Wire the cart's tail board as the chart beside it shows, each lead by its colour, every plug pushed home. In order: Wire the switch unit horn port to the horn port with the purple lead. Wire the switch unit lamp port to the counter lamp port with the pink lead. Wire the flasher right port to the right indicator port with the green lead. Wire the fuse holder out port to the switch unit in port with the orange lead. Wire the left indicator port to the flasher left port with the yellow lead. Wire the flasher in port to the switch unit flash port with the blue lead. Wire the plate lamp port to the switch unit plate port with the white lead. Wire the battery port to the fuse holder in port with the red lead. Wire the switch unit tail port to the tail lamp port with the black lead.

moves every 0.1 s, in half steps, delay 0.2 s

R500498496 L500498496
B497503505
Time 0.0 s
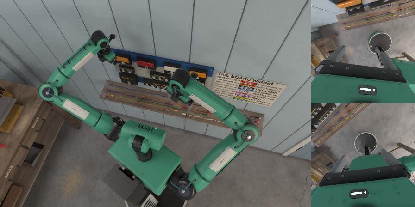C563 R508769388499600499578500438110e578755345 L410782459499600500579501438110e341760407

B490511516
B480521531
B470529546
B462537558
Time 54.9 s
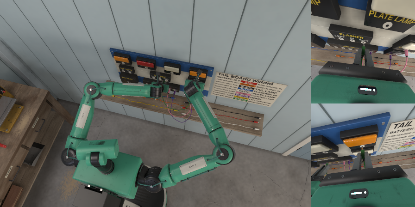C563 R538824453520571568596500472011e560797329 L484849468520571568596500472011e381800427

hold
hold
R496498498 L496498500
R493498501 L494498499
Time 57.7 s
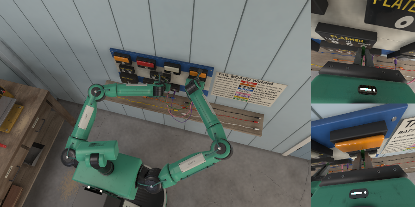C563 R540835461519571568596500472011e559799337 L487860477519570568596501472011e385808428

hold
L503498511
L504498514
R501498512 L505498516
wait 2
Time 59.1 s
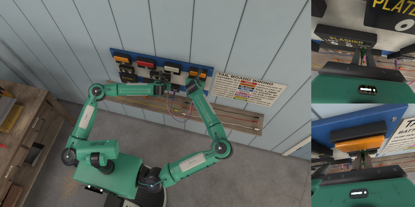C563 R540835461519572567596500472011e559799336 L487860478519571568596501472020e385808428

R497498501500500500509 L481460451
R496496498 L474452427499498502500
R492484485 L464462399497492501500
R489472469 L454478378495488502500
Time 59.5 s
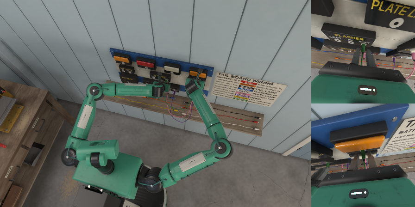C563 R540835462519572567596500472021e559799337 L485855471519571568596501472020e383803428

R484458446 L451490371494486503500
R477452424498502499500 L449496371494484503504
R471462398496506500500e511492438 L444512381494478503500
R467480380493508501500e514500428 L436532400494474503500
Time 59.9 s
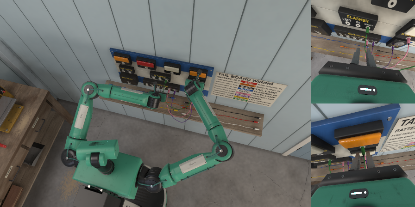C563 R538830455519571567596500472020e560798332 L477850447514573567598501479020e380794425

R464490369492510502500e516510424 L431560442496468503500
R462498368492512502500e516518429 L431582488500464500500
R453516380492516502500e511518447 L438592519502464501500
R442538396493520501500e505510469 L440594531504466502500
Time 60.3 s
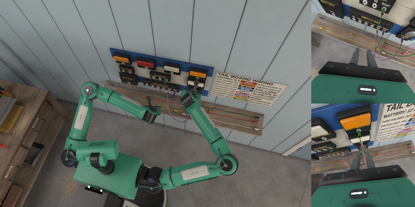C563 R532824431522574564595500468020e564799316 L465856427500575566600502497024e382793423

R431570434494524499500e496490512 L441594534504466500500
R426594474496526500500e485470558 L443592535505466498500
R423608504496526498500e473458597 L443592535504466500500
R424610518499524497500e461458622 L443594535503466499500
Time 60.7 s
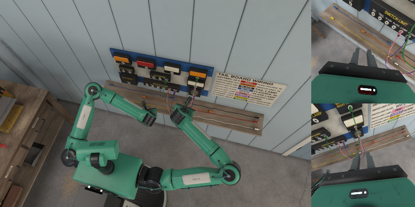C563 R521832410530576557589499455020e565800309 L453877432483574565597503523024e382802428

R425612521499524497500e452468640 L444594536503466499500
R428608520500524500500e441484648 L447590540504466500500
R426608519500524500500e432502652 L459586560504466500500
R427608518501524498500e422522653 L474576586503466499500
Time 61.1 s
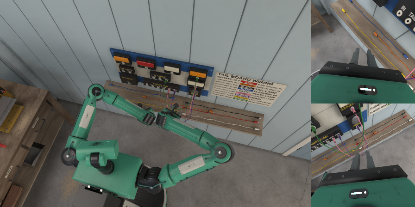C563 R507853412540576551580497441020e556791334 L442895439468572561590502544024e381815432

R426610519501524498500e415540650 L496556609503468499500
R428606516501526498500 L512536618501474498500
R435600499503526499500 L520522611501480498500
R444588481505526498500 L521516595501484498500
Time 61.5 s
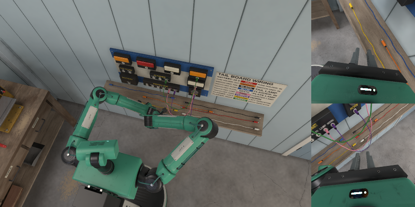C563 R490880417552575541566495425020e539795366 L435914458451571552573501568024e382829434

R464562460507522499500 L519508567
R482542449508520498500 L516504543
R493526453506516497500 L509500521
R496520469505512498500
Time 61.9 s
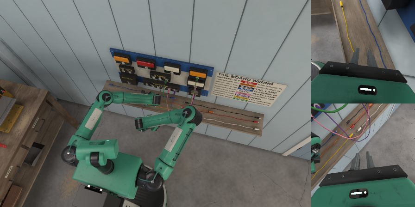C563 R479899413560573533551497414020e523808386 L438919479445571545564501577024e388837432

R503514495 L500498500500500500500
R508508515500502500500
R508504515
hold
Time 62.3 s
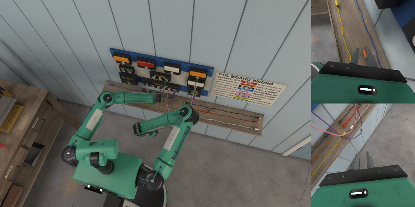C563 R479903407564571530543500410020e521813389 L439919481446571545564500577024e390839431

hold
R498496499
hold
hold
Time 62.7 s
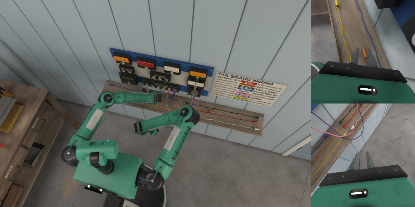C563 R480904409564571530542500409020e521814389 L439919481446571545564500577024e390839431

R499498497 L499498497
R501498498 L500496496
R501498498
hold
hold
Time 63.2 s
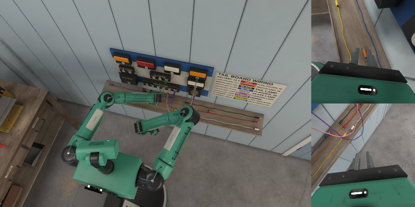C563 R480904409564571530542500409020e522814389 L439919481446571545564500577024e390838431

L502508508
L507518517501498498500
L506524514
L504524509
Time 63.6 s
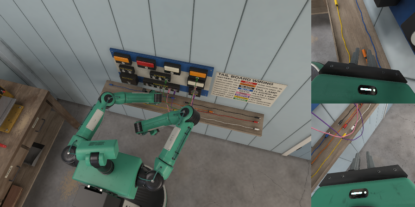C563 R480904409564571530542500409020e522813389 L440921482445571545564500577024e391839431

L500522504
L497516501
L499508497
L499502497
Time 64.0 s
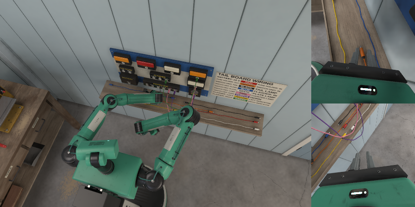C563 R480904409564571530542500409020e522813389 L441926485445571545563500577024e394844429

hold
L498498499500500500476
hold
hold
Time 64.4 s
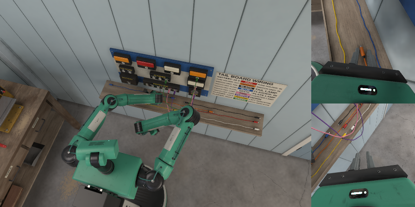C563 R480904409564571530542500409020e522813389 L441927485446571545564500577024e394845429

hold
hold
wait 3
L493490496500506500500
R498498499500502500500 L485480494500514500500
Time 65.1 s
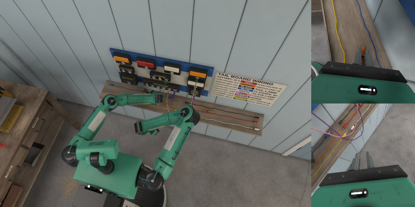C563 R480904409564571530542500409020e522813389 L441927485445571545564500577011e394845429

R490502506500504500500 L462474500500518500500
R483506514500508500500 L437472507500518500500
R478510524500512500500 L418482517
R474512531500516500500 L408490523500504500500
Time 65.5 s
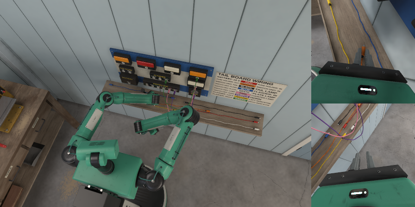C563 R479905410564571528540500409020e521814389 L436923484450570551571500570011e387840432

R472514535500516500500 L406496527
R473514533500516500500 L406494527
R473514533501516498500 L404496526e418496513
R473512533503516499500 L405496524e413508510
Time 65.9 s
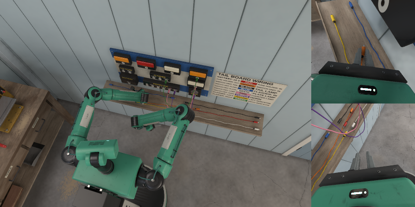C563 R474908417567571520530499404020e515818393 L417921489453570553574499567011e370833437

R476514537502516501500 L404494526500498500500e413506505
R483516541500516500500 L404494526500496500500e427496501
R493516551500516500500 L408494523500494500500e433496498
R504516561502516501500 L405496520499492502500e423516495
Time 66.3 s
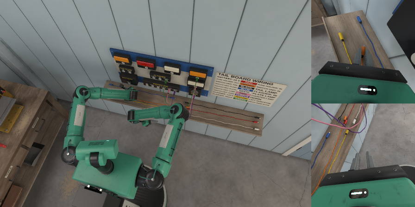C563 R469911425570571512517500402020e508823397 L396920494452571552573499568011e351832439

R518514571502516501500e479518509 L406498518499490502500e422520492
R525516580500516500500 L406498515500488500500
R532516583500514500500 L411496513502486501500
R535516582502512501500 L415498511502486501500
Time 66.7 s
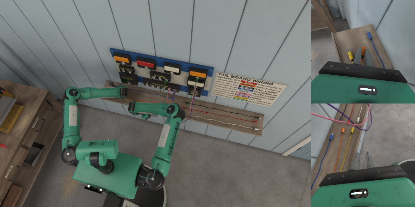C563 R470915440571571503505499400020e502828400 L375920499449571549569500572011e334833437

R537514583502512501500 L417496510500486500500
R533512574503510499500 L425496509500488500500
R525510559503508499500 L439496508500490500500
R518506539502506501500 L460498503500492500500
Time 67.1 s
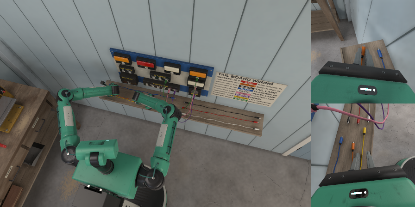C563 R476918456570571496495499400020e497834402 L359920501445571544562500578011e322832434

R510502519 L482496499
hold
L501496498
hold
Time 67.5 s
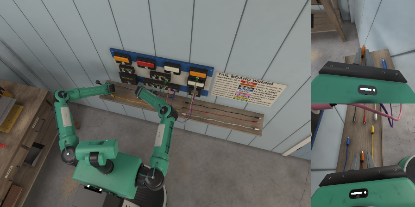C563 R480920465570571493490500400020e492838403 L349920502443571541558500582011e317832433

hold
hold
R504498497 L504496497
hold
R502500496
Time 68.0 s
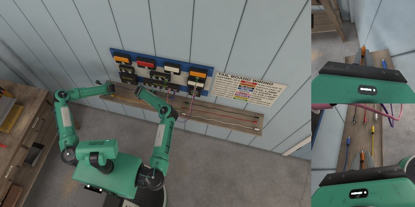C563 R480920465570571493491500400020e492838403 L349920502442571541558500582011e317832433

hold
hold
hold
R501506503500496500500
R501516507499492497500
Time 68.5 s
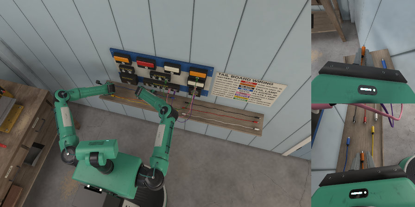C563 R480920465570571493491500400020e492838403 L349920502442571541558500582011e317832433

R501522507499492497500
R499522502500496500500
R501518498
R502516496
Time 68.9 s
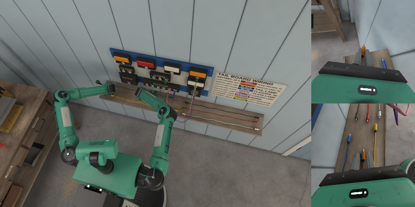C563 R480924467571570496495499400020e490841403 L349920502442571541558500582011e317832433

hold
R501502498
hold
R502498496500500500480
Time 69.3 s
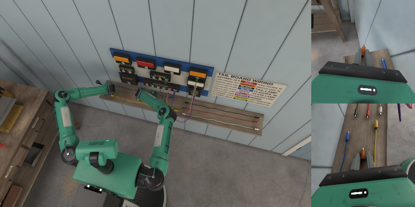C563 R480927467571570496495500400020e490843403 L350920502442571541558500582011e317832433

hold
hold
R501498498
hold
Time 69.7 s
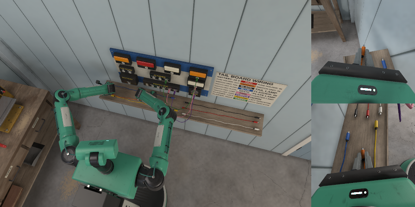C563 R480927467571570496495499400011e490843403 L349920502442571541558500582011e317832433

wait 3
R497484494 L504488493
R491466488 L505478487500502500500
R481444476500496500500 L504460475500506500500
R470428463500488500500 L503444461500510500500
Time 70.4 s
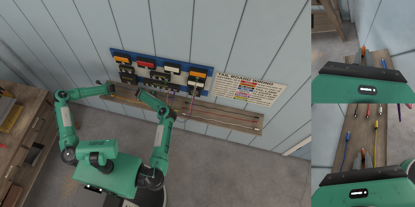C563 R479926467571570496495499400011e490842403 L350920502442571541558500582011e317832433

R463416446498474499500 L505428439500522500500e442472473
R458410434498464499500 L508418422500534500500e423474461
R449412434500456500500 L518410416500542500500
R446422444500452500500 L534406420499546502500
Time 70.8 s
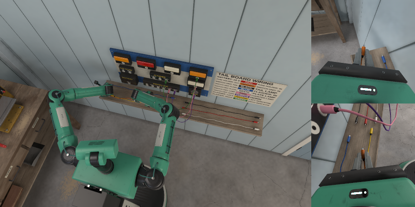C563 R474912460571570504506499400011e495829402 L351909494447571546565500576011e308826429

R451436469498448499500 L560408439499546502500
R455450494498448499500 L585410457499548502500
R461462513499448502500 L602416475499548502500
R464468524499450502500 L611418485500546500500
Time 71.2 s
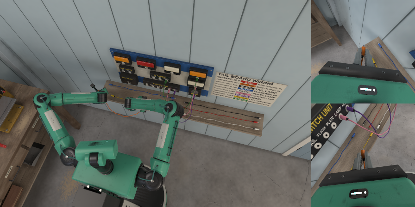C563 R464897449567570525536500407011e500813398 L357892479462571560584499554011e295818420

R466470529500450500500 L613420488500546500500e540456510
R464472528500450500500 L611422487500546500500e541454508
R464470528500450500500 L614420486500546500500
R467472528500452500500 L613422488500544500500
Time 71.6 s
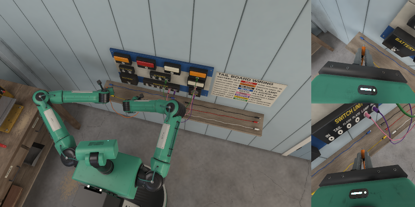C563 R455889452553571547568499426011e503806395 L378874475484571569598500522011e301809420

R469472533501452503500 L614422495500544500500
R475474541501456503500 L605430507500540500500
R495482561500472500500 L580452536500526500500
R513492573500488500500 L550480563500512500500e542500516
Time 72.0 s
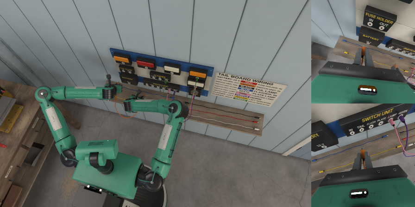C563 R446883460529571564592499460011e507802392 L405855473511571570599501484011e310800422

R517500566 L525496563e531508514
R515498544 L512498545501500498500e519508510
R507496517 L503498520e511504506
L501498503
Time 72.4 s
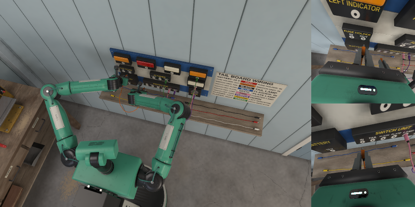C563 R447881474520571567596499472011e508804392 L418849484519571568596501472011e318799425

hold
hold
R503498499
hold
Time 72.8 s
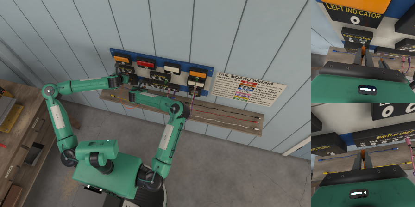C563 R448881477520571568596499472011e508804392 L418849487520570568596500472011e319799426

hold
L499498497
hold
hold
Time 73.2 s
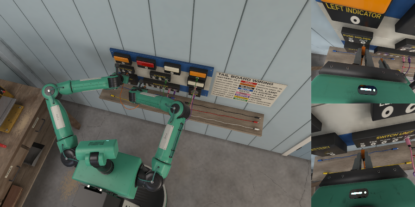C563 R448881477520571568596499472011e508804392 L418849487520571568596500472011e319799426

hold
hold
hold
hold
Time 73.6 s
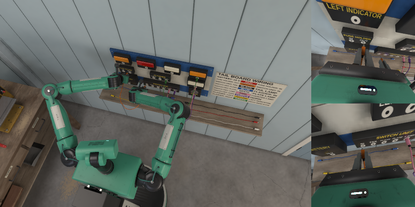C563 R448881477520571568596499472011e508804392 L418849487520571568596500472011e319799426

hold
hold
hold
hold
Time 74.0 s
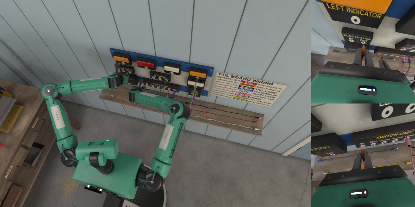C563 R448881477520571568596499472011e508804392 L418849487520571568596500472011e319799426

hold
R502512501 L502512501
R503526506503498499500 L504526505503500499500
R505540512504496500500 L506540510
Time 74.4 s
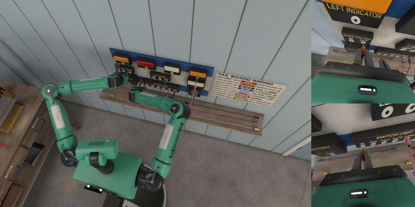C563 R448881477520571568596499472011e508804392 L418849487520571568596500472011e319799426

R506544514 L507544513503498499500
R507534517503498499500 L507534517503498499500
R507518522503498499500 L507520522
R507506517 L507506517
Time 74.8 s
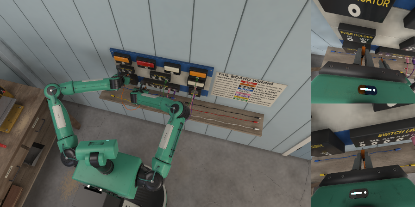C563 R449887479519570569596500474011e508810394 L419856489520570569596500472011e320803428

R507500513 L507500513
R506498510 L506496510
R503498511 L506498510
R504498514 L506498510
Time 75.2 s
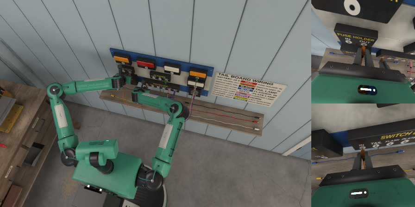C563 R450891484519569570597500475011e507813395 L420860494519569570596500473011e323805429

R505498516 L507498513
R507498517 L508498515
R505498516 L509498516
R504498514
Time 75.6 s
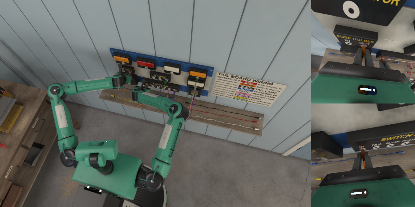C563 R451891485519570569597499474011e507813396 L420860495519570569596500473011e324806430

L506498510
hold
hold
hold
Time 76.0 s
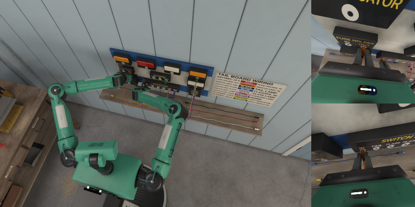C563 R451891486519570569597499474011e506814396 L420860496519570569596501474011e324806430

hold
R503498506502500501500 L504498505
R500498500500500500515 L502498501500500500515
R501498498501500498509 L501498498500500500509
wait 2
